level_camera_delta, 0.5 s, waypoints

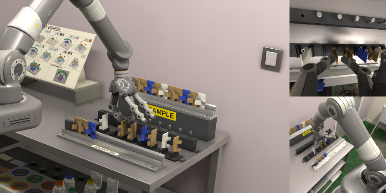R -33 677 1888, 13 99 -9, 81 -16 -56, 18, tips 0 -21 176, 30 125 157, 0 20 178, -30 123 158. Base. Camera 775, 2 29 96, 100 -8 0

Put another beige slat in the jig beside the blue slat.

R500502500500500500486t500508500i500500500m500492500r500500500 B500500500
